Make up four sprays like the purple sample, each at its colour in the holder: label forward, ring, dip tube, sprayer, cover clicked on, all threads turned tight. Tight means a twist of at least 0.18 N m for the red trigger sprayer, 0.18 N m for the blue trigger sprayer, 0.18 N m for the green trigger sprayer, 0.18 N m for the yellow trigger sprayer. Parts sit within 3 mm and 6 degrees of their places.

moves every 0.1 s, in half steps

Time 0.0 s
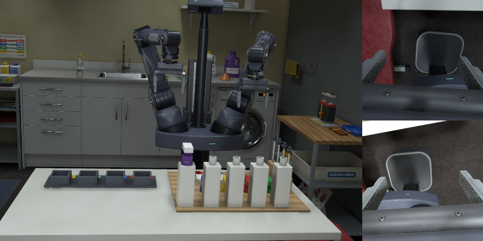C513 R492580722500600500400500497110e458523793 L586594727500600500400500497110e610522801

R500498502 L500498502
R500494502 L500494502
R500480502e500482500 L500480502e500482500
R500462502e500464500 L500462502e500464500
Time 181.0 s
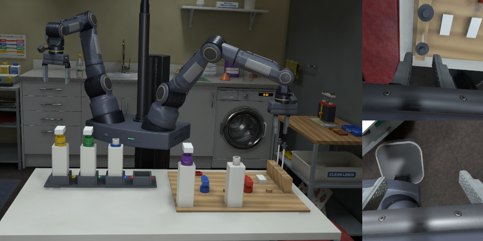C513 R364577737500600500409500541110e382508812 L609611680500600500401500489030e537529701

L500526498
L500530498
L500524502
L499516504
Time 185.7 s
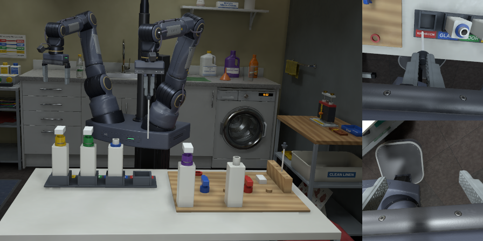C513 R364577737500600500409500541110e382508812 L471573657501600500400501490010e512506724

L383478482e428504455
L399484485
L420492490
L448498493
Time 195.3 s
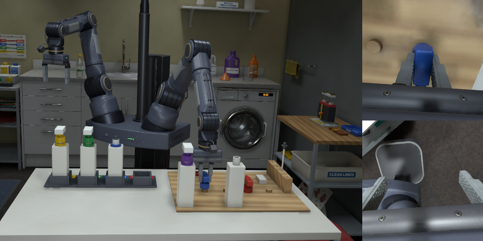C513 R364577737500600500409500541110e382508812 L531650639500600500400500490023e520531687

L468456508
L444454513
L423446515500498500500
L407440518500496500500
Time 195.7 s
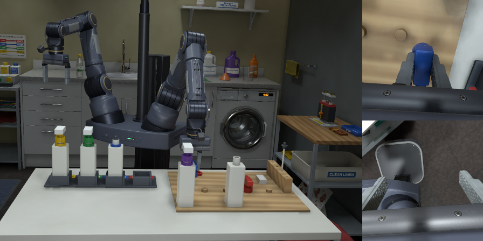C513 R364577737500600500409500541110e382508812 L517639641500600500401500489023e515524693

L400440520500496500500
L396438522500496500500
L398440522502494500500
L396438520502494500500
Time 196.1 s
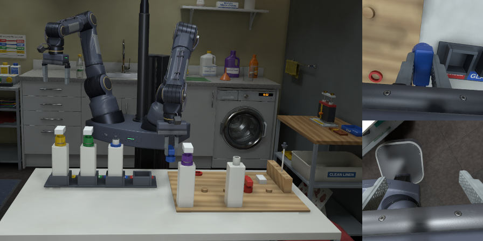C513 R364577737500600500409500541110e382508812 L495626646500600500401500485023e507515701

L394438519500494502500
L394438519500494502500
L396438522500494500500
L398440520
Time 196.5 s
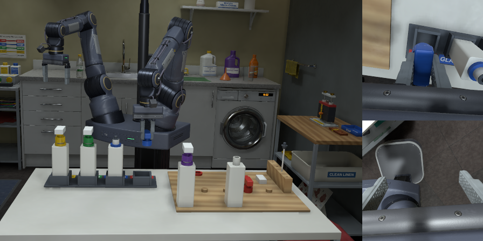C513 R364577737500600500409500541110e382508812 L471613650500600500402500481023e501511708

L398444518502498500500
L401450516502498502500
L411462515500498502500
L426482511
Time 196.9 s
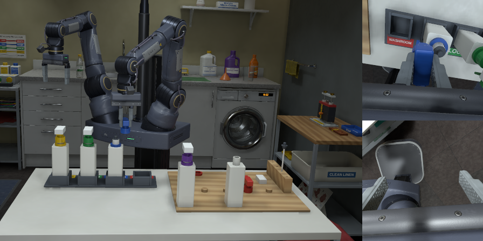C513 R364577737500600500409500541110e382508812 L451603653500600500402500480023e494510709

L445502507
L465510503
L482510500
L494506501
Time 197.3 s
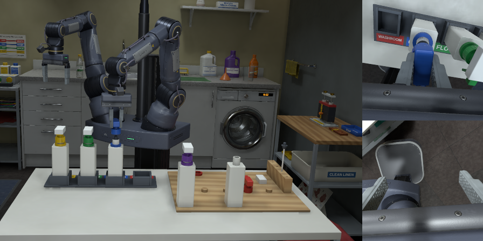C513 R364577737500600500409500541110e382508813 L444605653500600500402500480023e489511707

hold
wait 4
L504500501
hold
hold
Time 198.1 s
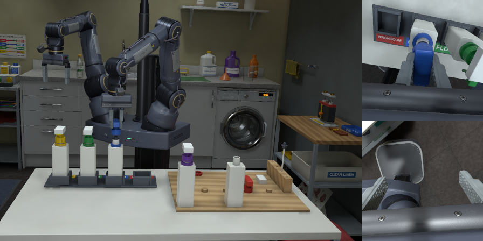C513 R364577737500600500409500541110e382508813 L444606653500600500402500480023e489512707

hold
L502500502
L502506502
L502510502
L502510502
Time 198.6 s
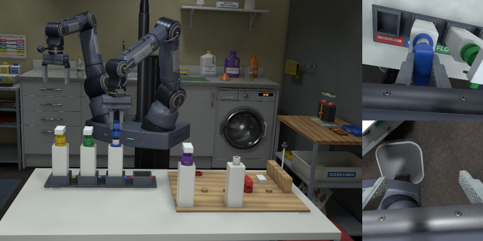C513 R364577737500600500409500541110e382508813 L444607653500600500402500480023e489512706

L500510500
L500510500
L502510502
L502510502
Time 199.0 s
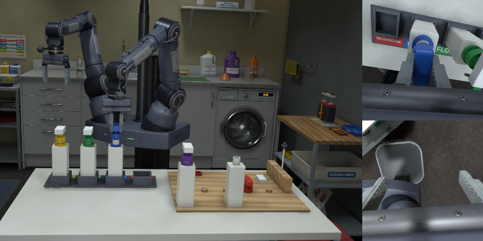C513 R364577737500600500409500541110e382508813 L444610653500600500402500480023e488512705

L502510502
L502510502
L502510500
L502508500
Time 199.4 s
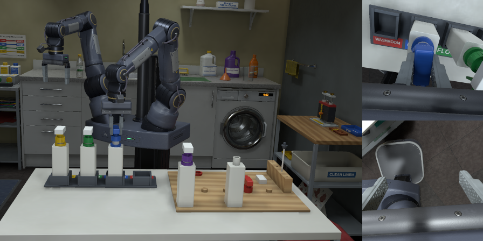C513 R364577737500600500409500541110e382508813 L444612653500600500402500480023e487513704

L502504502
hold
hold
hold
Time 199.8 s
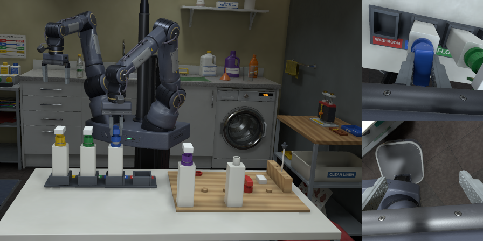C513 R364577737500600500409500541110e382508813 L444613653500600500402500480023e487513704

hold
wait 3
L502500502500500500517
hold
hold
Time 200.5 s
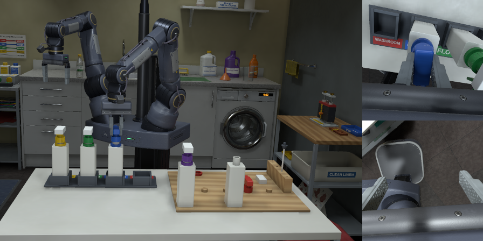C513 R364577737500600500409500541110e382508813 L444613653500600500402500480023e487513704

hold
hold
hold
L500498512500480500540
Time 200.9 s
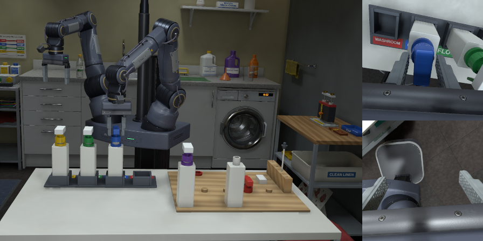C513 R364577737500600500409500541110e382508813 L444613653500600500402500480040e487513704

L494496540500438500540
L491496562500406500532
L494496570500392500500
L501498566500392500500
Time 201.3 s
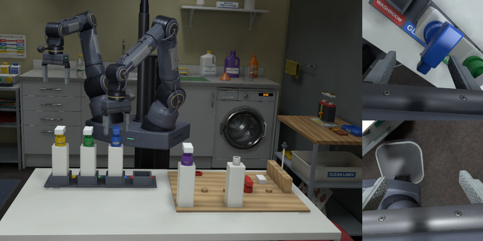C513 R364577737500600500409500541110e382508813 L442613662500600500424500434080e485509712

L513498564500392500500
L521500547500396500500
L523500517500400500500
L523500486500420500500
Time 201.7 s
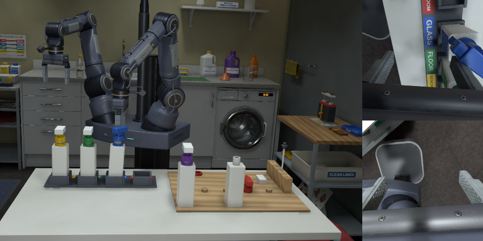C513 R364577737500600500409500541110e382508812 L446613673500600500503500400086e486506721

L530498465500462500500
L528498453
L513498447
L490500447
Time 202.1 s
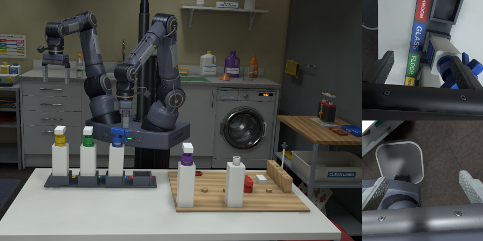C513 R364577737500600500409500541110e382508812 L450613664500600500521500402086e484507717

L471498451
L458498465
L450498484500500500500
L446498503
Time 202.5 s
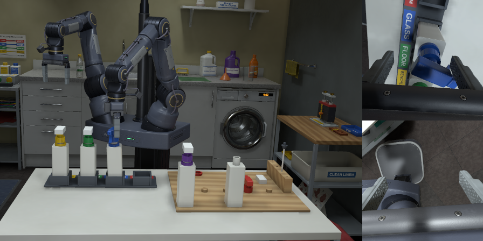C513 R364577737500600500409500541110e382508813 L442613656500600500520500402086e476511712

L449498522
L458498536
L476498548
L493500556e514486523
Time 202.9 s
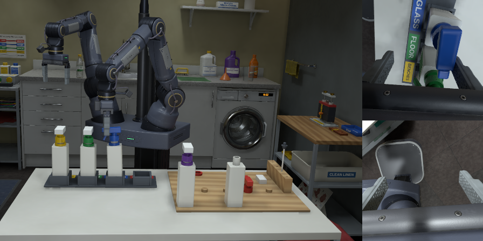C513 R364577737500600500409500541110e382508813 L433613662500600500520500402086e472511715

L513498558
L530498551
L543498537
L553500521
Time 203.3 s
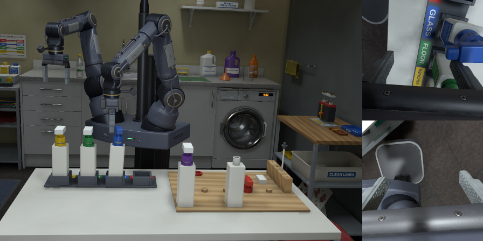C513 R364577737500600500409500541110e382508813 L436612672500600500520500402086e479507720

L559500500
L555498481
L544498464
L530498453
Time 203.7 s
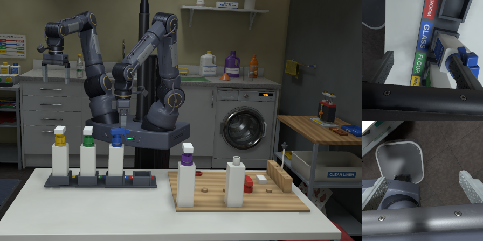C513 R364577737500600500409500541110e382508812 L449613669500600500520500402086e485506720

L510498449
L488498447
L471498453
L460498467
